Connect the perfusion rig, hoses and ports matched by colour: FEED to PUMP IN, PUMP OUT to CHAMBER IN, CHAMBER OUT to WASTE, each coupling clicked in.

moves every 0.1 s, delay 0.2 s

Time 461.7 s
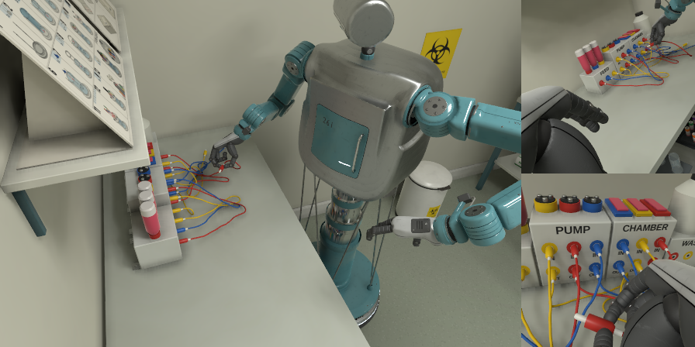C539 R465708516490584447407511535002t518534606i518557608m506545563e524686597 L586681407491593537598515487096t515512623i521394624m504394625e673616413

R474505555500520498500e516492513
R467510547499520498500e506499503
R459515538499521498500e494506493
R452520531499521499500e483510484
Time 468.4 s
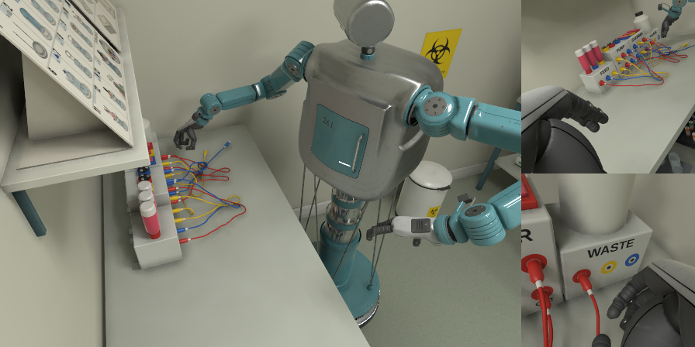C539 R427722557497586448409518537011t517529607i517566608m506543574e515671610 L586681407491593537598515487096t515512623i521394624m504394625e673616413

R524495502500459500500e492467517
R525495502499459500500
R525495502499459500500
R525495501499459501500
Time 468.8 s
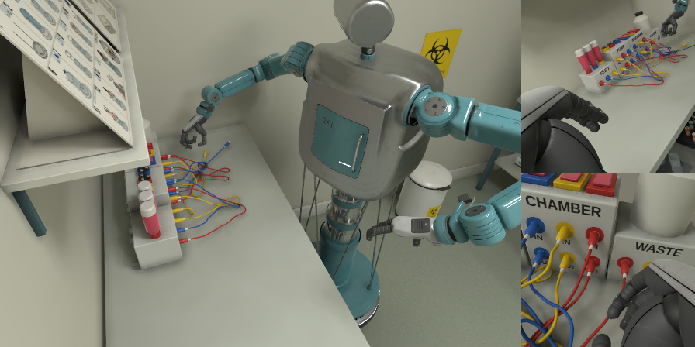C539 R439720558525586455404518480011t517529607i517566608m506544574e513658618 L586681407491593537598515487096t515512623i521394624m504394625e673616413

R525495501499459501500
R526495501499459501500
R526495500499458501500
R526495500499458500500
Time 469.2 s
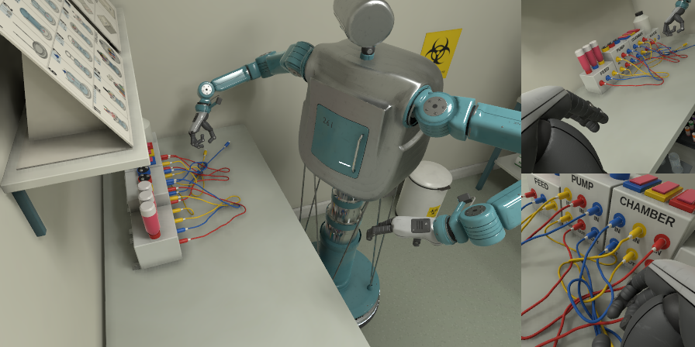C539 R450718560544586475431516430011t517529607i517566608m506544574e508657616 L586681407491593537598515487096t515512623i521394624m504394625e673616413

R524496501499459500500
R521498501499459500500e474487491
R512502502499459500500e468487485
R501505504500460500500e466495477
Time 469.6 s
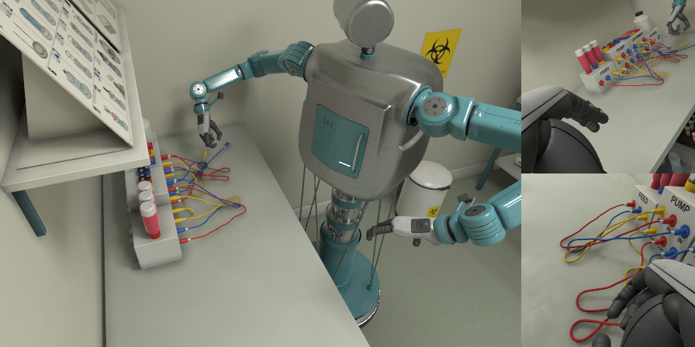C539 R461716561550586503483514402011t517529607i517566608m506544574e499653613 L586681407491593537598515487096t515512623i521394624m504394625e673616413

R491508505499465500500e470508471
R487510505499469500500e478519469
R485512504499469500500e480523464
R482513504499465500500e478518460
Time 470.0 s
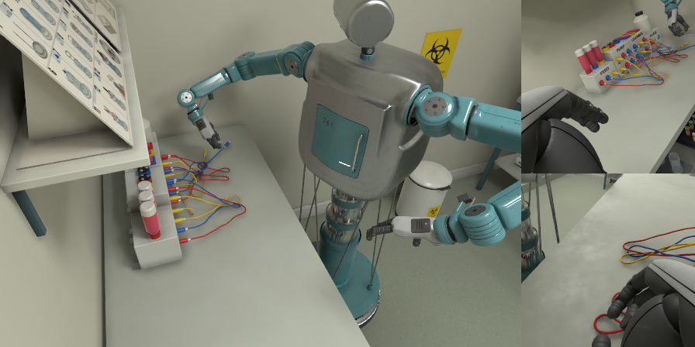C539 R458719564542587527533512407011t517529607i517566608m506544574e487656602 L586681407491593537598515487096t515512623i521394624m504394625e673616413

R480514504499461500500e475508459
R479515505500459500500e476501461
R479515506500459501500e481500465
R480516506499459500500
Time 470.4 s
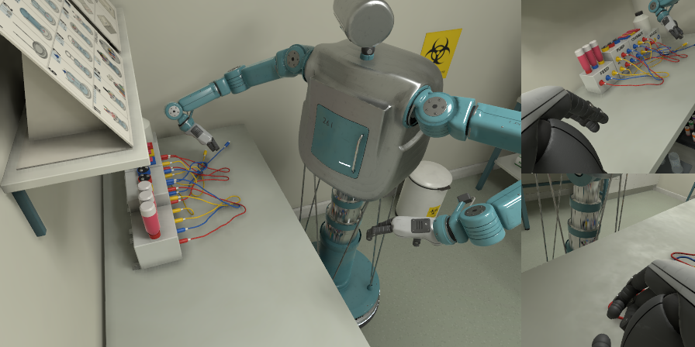C539 R451724566527587542572511431011t517529607i517566608m506544574e480660589 L586681407491593537598515487096t515512623i521394624m504394625e673616413

R483518506499461500500
R488521507500465500500
R493521507500473500500
R497518505500484500500
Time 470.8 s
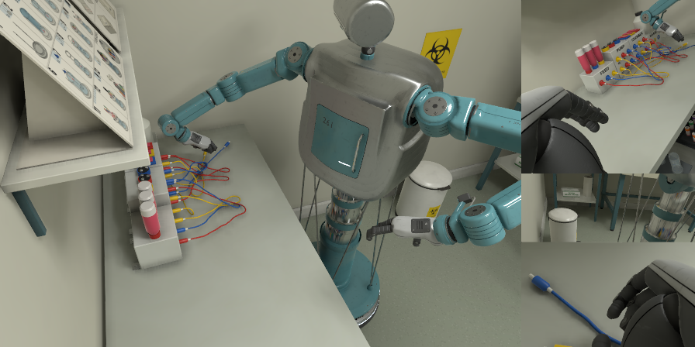C539 R442731570501587549598510481011t517529607i517566608m506544574e474661576 L586681407491593537598515487096t515512623i521394624m504394625e673616413

R499512503500492500500
R500506501
hold
hold
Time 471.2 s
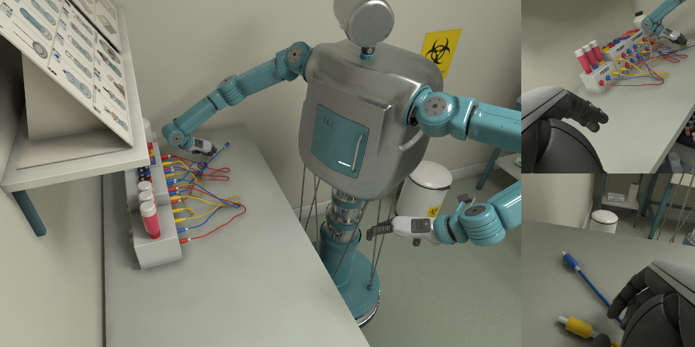C539 R441738572490587548600510502011t517529607i517566608m506544574e475664574 L586681407491593537598515487096t515512623i521394624m504394625e673616413

R500506505
R499512510500501500500
R500514512
R500512510
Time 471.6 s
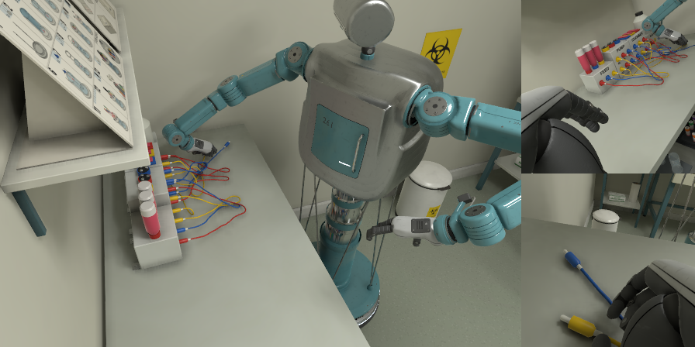C539 R441740574491587548600510502011t517529607i517566608m506544574e475665573 L586681407491593537598515487096t515512623i521394624m504394625e673616413

R500509507
R500506504
hold
hold
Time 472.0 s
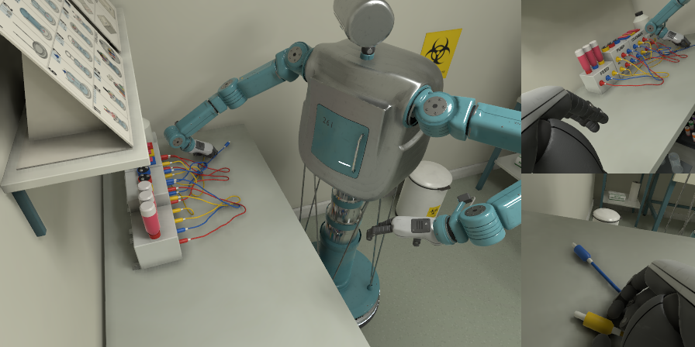C539 R441744577491587548600509501011t517529607i518565607m506544574e476666571 L586681407491593537598515487096t515512623i521394624m504394625e673616413

hold
R498502502t500504500i500496501
R498502503
Ri500496501
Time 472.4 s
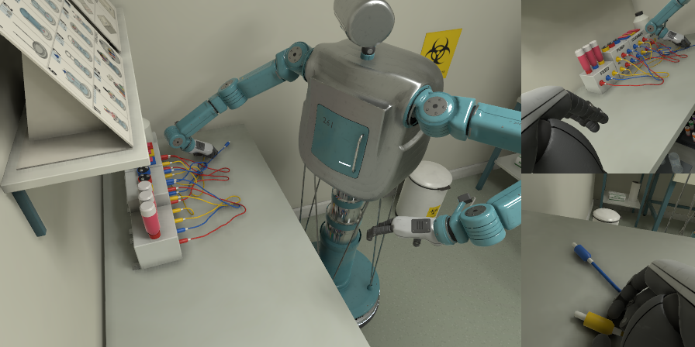C539 R441744577491587548600509501010t517529607i518564607m506544574e476666571 L586681407491593537598515487096t515512623i521394624m504394625e673616413

Rt500503500i500496501
Ri500496501
Ri500498501
R499502501t501502498i501497499m500500499
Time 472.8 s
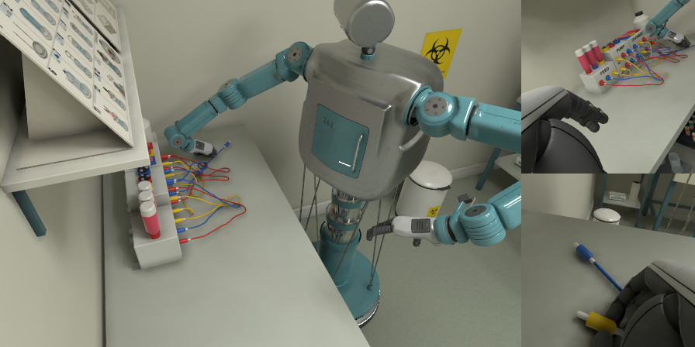C539 R440744577491587548600509501003t517533607i518559607m506544574e476666571 L586681407491593537598515487096t515512623i521394624m504394625e673616413

R499501501t501508495i501492496m500500497
R499496501t501511494i502489495
R500489500m500500497
R500483500t501507497i501493497m500500497
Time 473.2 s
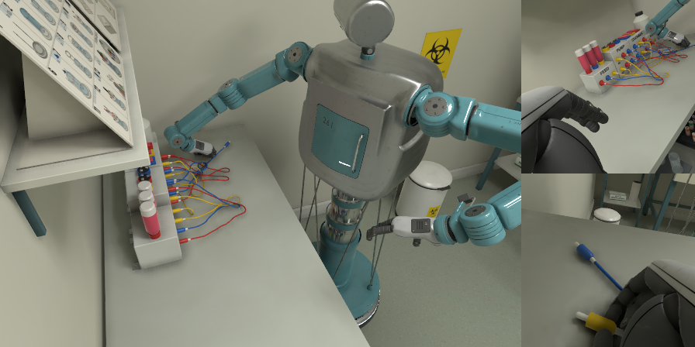C539 R440743577491587548600510501001t518534606i519558607m506544571e476666572 L586681407491593537598515487096t515512623i521394624m504394625e673616413

R500481500t501504498i501496498m500500497
R500487500m500500497
Ri501496498m500500497
Rm500500497
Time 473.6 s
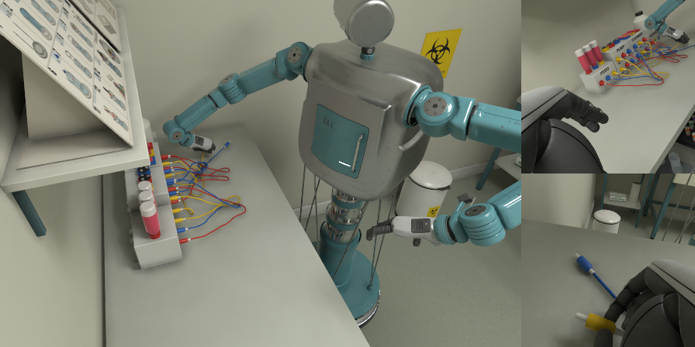C539 R440737577491587548599510501002t518534606i519558608m506544568e476663577 L586681407491593537598515487096t515512623i521394624m504394625e673616413

hold
Rm500500497
R500499499500504500500t500507497i501493497m500501498
R500497498500509501500t500508496i501492496
R500494496500518501500t500509496i501491496m500501499
